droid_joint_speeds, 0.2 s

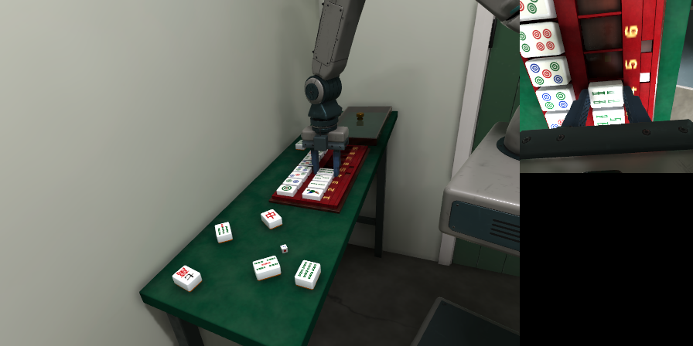R joints -17 42 -10 118 19 21 65, 493 67 32, 0 1 -100, -96 -29 -1, 45. Torso joints 540. Camera 52 693 421, 68 -59 -44, -70 -70 -14

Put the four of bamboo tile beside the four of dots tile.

[-0.03, -0.02, -0.02, 0.01, -0.01, 0.00, 0.02, 0.66, 0.000]
